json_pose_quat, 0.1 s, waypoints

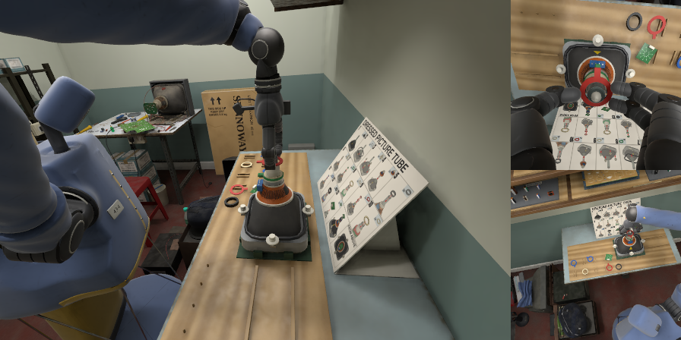R 667 -236 241, 0 0 -100, 30 95 0, 44, tips 0 -35 159, 15 32 160, -15 32 160. Base. Camera 546 -787 522, 12 87 -48, 98 -18 -8
{"arm": {"position": [0.667, -0.236, 0.241], "rotation": [0.001, -0.152, -0.988, -0.001], "gripper": 0.044, "thumb": [0.000, -0.035, 0.159], "index": [0.015, 0.032, 0.160], "middle": [-0.015, 0.032, 0.160]}, "base": [0.000, 0.000, 0.000]}

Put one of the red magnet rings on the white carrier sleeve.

{"arm": {"position": [0.667, -0.236, 0.233], "rotation": [-0.001, -0.153, -0.988, 0.000], "gripper": 0.030, "thumb": [0.000, -0.028, 0.156], "index": [0.015, 0.027, 0.158], "middle": [-0.015, 0.027, 0.158]}, "base": [0.000, 0.000, -0.001]}
